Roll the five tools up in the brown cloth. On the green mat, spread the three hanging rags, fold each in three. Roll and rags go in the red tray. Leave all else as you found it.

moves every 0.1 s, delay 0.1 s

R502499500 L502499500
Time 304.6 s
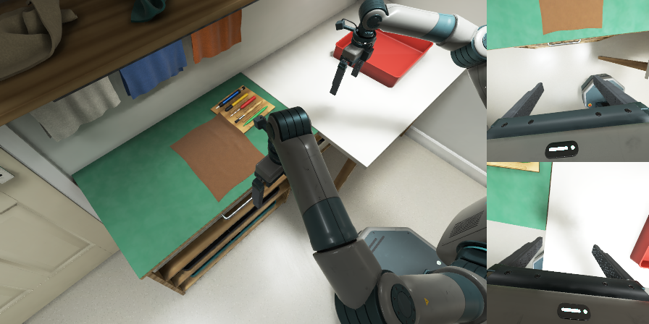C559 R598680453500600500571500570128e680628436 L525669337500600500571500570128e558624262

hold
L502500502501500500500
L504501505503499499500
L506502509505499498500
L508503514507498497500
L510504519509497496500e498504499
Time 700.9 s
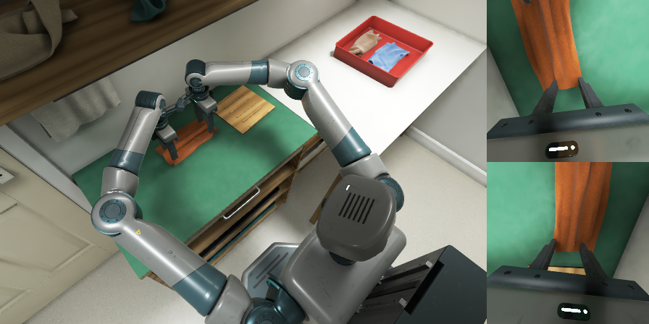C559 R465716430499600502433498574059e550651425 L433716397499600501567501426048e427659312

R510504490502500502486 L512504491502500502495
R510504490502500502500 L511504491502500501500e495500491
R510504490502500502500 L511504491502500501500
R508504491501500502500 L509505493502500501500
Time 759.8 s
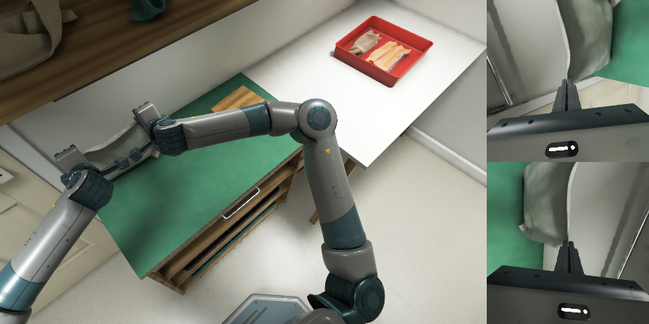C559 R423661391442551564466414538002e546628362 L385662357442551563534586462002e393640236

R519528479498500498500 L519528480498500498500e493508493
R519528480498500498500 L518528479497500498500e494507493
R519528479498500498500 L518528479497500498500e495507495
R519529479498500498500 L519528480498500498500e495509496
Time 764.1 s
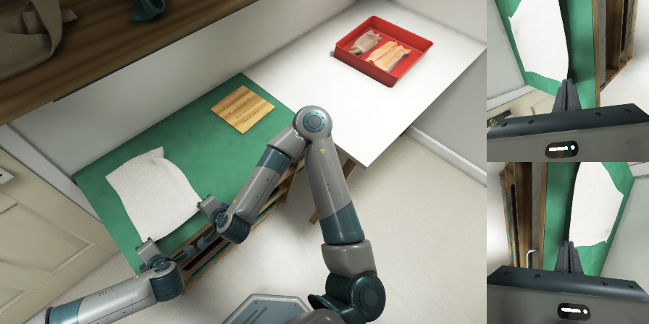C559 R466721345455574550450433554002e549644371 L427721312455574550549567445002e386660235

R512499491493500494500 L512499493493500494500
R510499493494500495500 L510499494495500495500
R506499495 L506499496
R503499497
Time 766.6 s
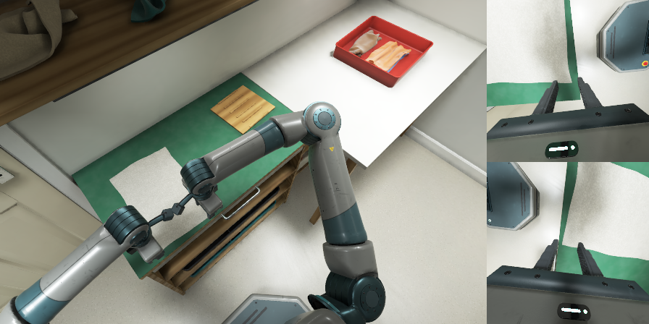C559 R471711339495600505433493574050e551639369 L435711307495600505567507426050e388654236

R499497499498500498503 L501497499497500498503
hold
L501499499500500500500
R500499500500500500500
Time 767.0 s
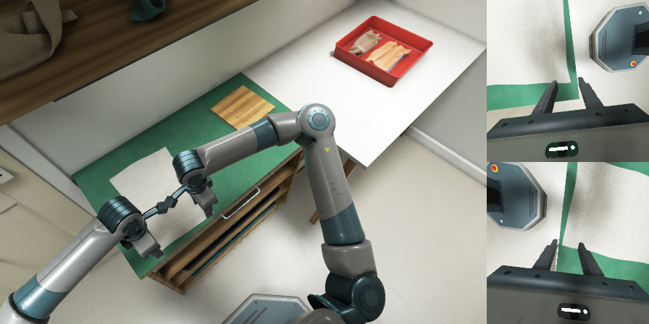C559 R470710339500600500433500574053e549640369 L435710307500600500567500426053e389655237

hold
hold
hold
B501500500
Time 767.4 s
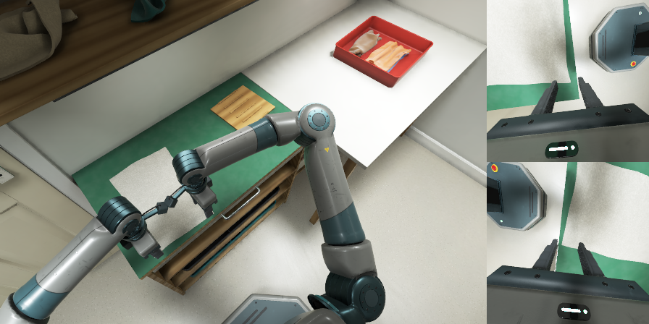C559 R470710339500600500433500574053e549640369 L435710307500600500567500426053e388655237

B507499500
B519498500
B532497500
B540496500
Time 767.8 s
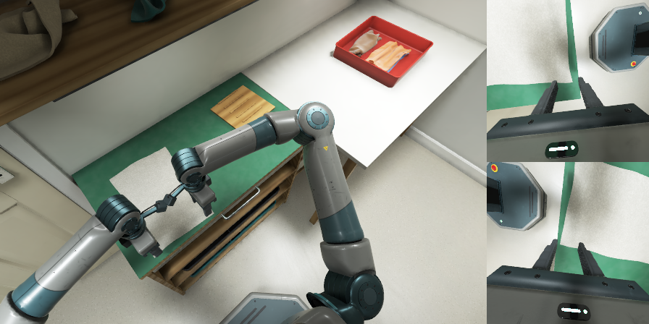C559 R468710341500600501433499574053e547640372 L433710309500600500567500426053e386655240

B543495500
B541495500
B534496500
B522498500
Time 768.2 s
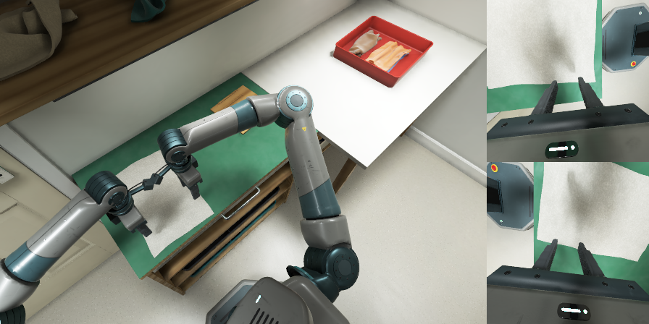C559 R457711357500600500433500574053e536640387 L422711325500600500567500426053e376655255

B509499500
hold
hold
hold
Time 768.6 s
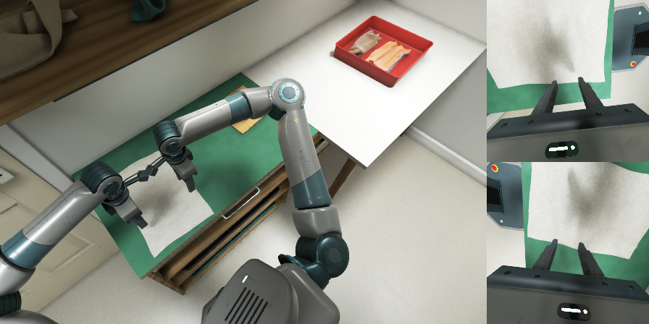C559 R454710361500600500433500574053e533640392 L419710329500600500567500426053e372655259

hold
hold
hold
hold
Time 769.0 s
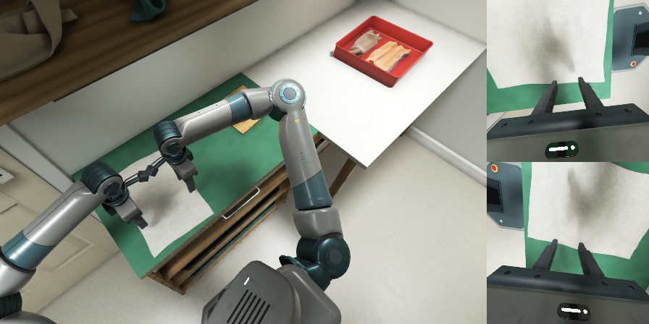C559 R454711362500600500433500574053e533640392 L419711330500600500567500426053e372655259

hold
hold
R501504499 L500504499
R502509498 L500509499
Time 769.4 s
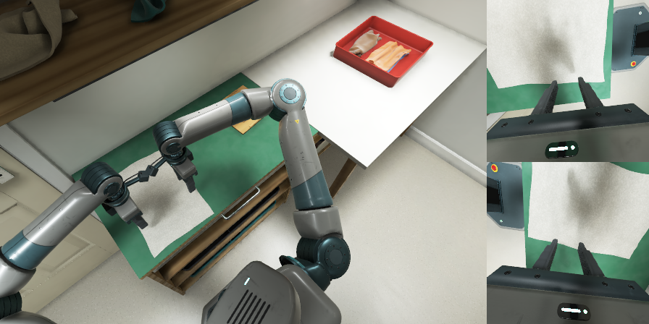C559 R454710361500600500433500574053e533640392 L419710329500600500567500426053e372655259

R503517497 L500517499
R503521497 L500522499
R503523497 L500523499501500501500
R502522497 L500521499
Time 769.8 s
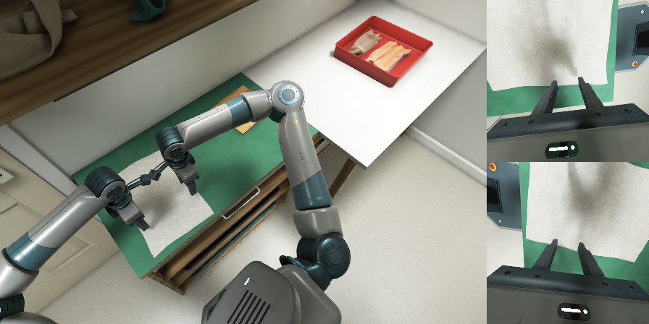C559 R454716361500600500433500574053e533643393 L418716329500600500567500426053e372658260

R502518497 L500517499
R501514498501500501500 L500514499
R501509499 L500510500
R501506499 L501507500
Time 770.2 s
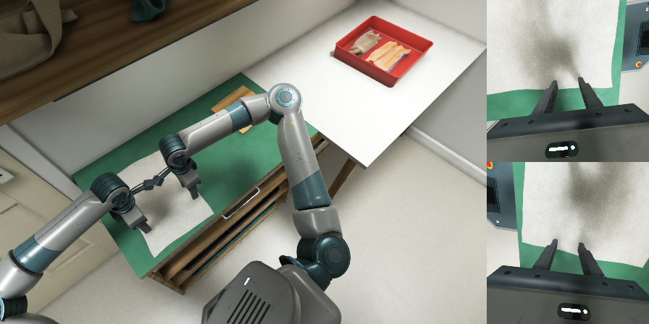C559 R455723360500600501433499574053e532646394 L418723329499600501567501426053e371662259

R501503500500500500500
hold
hold
R500499499
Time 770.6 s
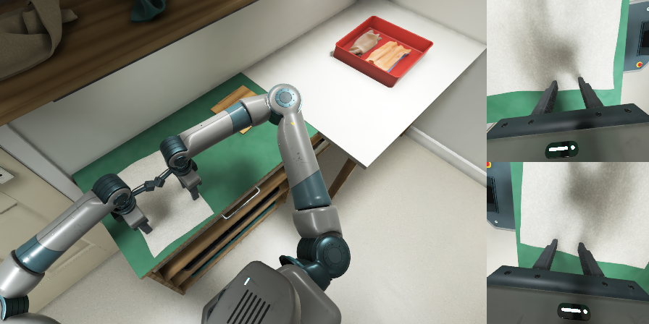C559 R455724360499600501433499574053e532647394 L418724329499600501567501426053e370663260

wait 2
R501500499 L500500499
R501502499 L500501499
R501503499 L500503499
R500504499 L501503499500500500497
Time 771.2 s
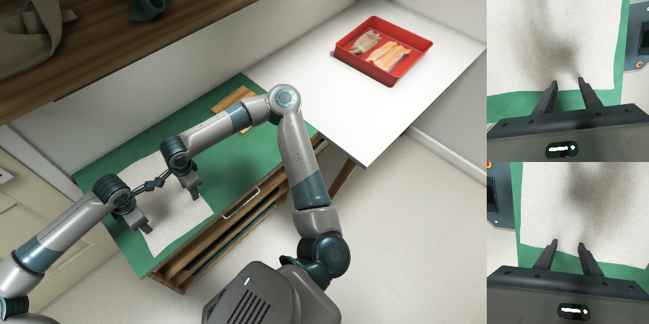C559 R455725360499600501433499574053e532647394 L418724329499600501567501426053e370663260

R500505500500500500497 L501504499
hold
R500504500 L500503500
R500503500
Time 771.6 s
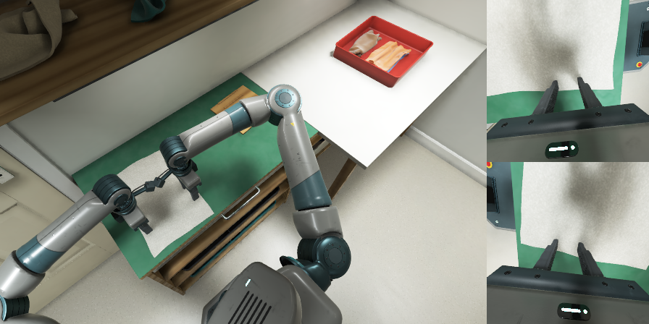C559 R455725360500600500433500574050e532648395 L419724329499600501567501426050e370664260

R500503500501500501496 L500503500500500500497
R499503501
L499503501
hold
R499503501500500501494 L499503501501500500493
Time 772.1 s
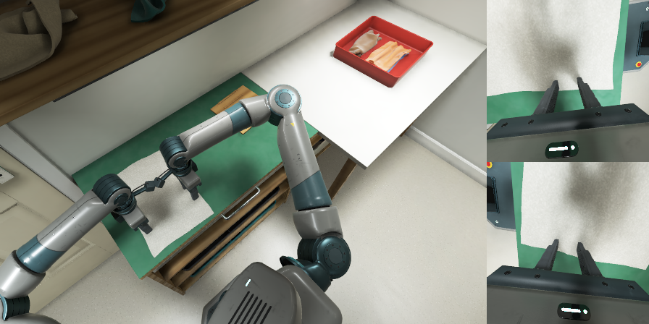C559 R455725360500600500433500574047e532648394 L419725329500600500567500426048e371664260

hold
hold
R499503501
R499503502501500501494 L499502501500500500494
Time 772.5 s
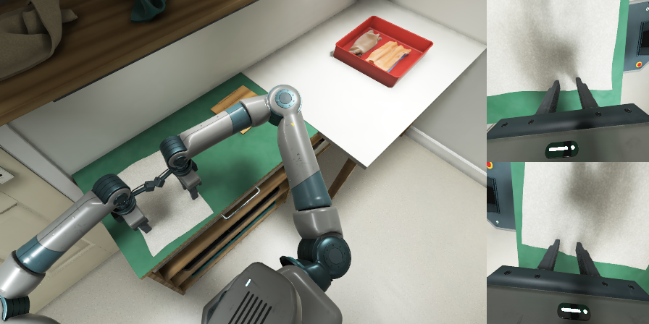C559 R455725360500600500433500574042e532648395 L419724329500600500567500426042e370664260

R498503502
L499503501
hold
R499503502501500500494 L499503501501500501495
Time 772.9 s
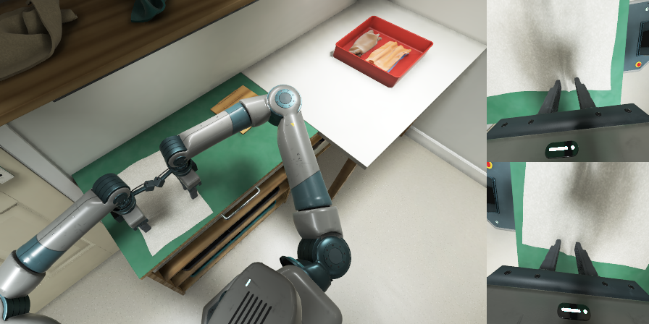C559 R455725360500600500433500574036e532648395 L418724329500600500567500426036e371664260

hold
L499503501
R499503501
R499503501500500501494 L499503501500500500494
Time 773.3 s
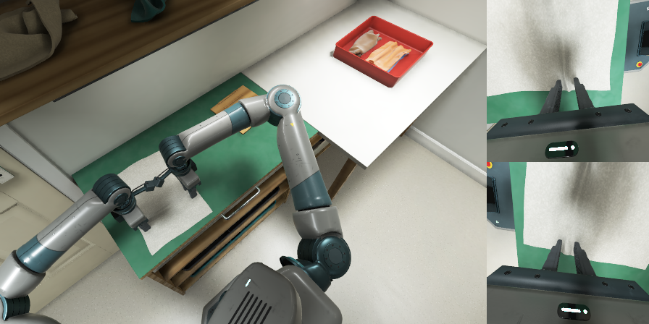C559 R455725360500600500433500574031e531648394 L418724330499600500567501426031e371664260

R498503502
L499503501
hold
R499504501501499501495 L498503501501500500494
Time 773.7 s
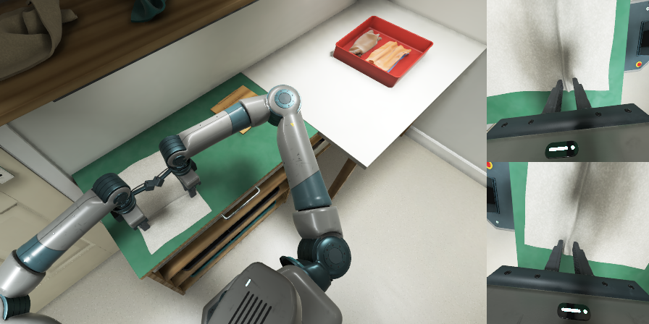C559 R455725360500600500433500574025e531648395 L418725330500600500567500426026e371664260

R499503502
R499503501 L499503501
hold
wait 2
R499503502501500501490 L499503501500500500490
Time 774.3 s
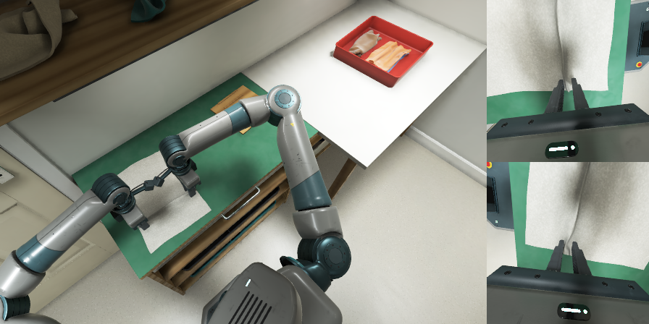C559 R454725361500600500433500574021e531648395 L418725330500600500567500426020e370664260

R498503502501500501490 L498503501500500500490
R498503502500500500494 L498503501500500500494
R498503502500500500494 L498503501501500501495
hold
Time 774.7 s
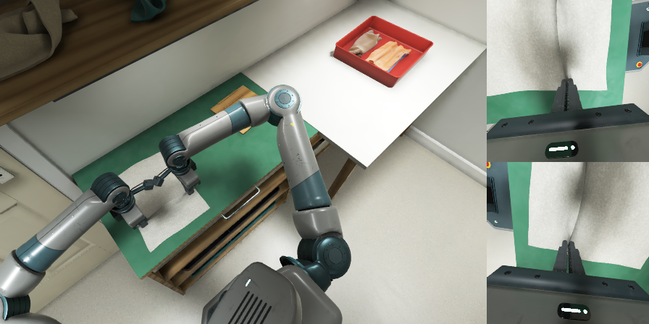C559 R454724361499600500433499574004e531648395 L418725330500600500567500426004e371664260

hold
L500503500500500500500
hold
hold
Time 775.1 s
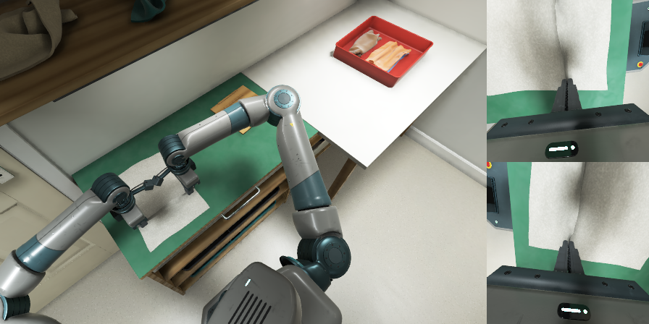C559 R454725361500600500433500574003e531649395 L417724330499600501567501426003e371664260

R500502501 L499501500
R500500501 L499499500
R500497501 L499496500
R500493501 L499493500
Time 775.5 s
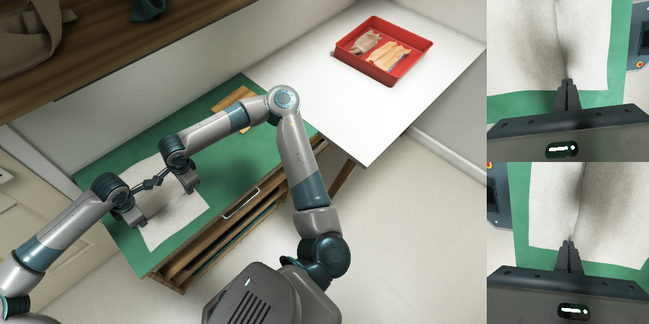C559 R454725361500600500433500574003e531648395 L417724331500600500567500426003e371664260

R499489501501500501500 L499489501
R499486502 L499486501
R498485502 L498485502
R497485503 L498485503
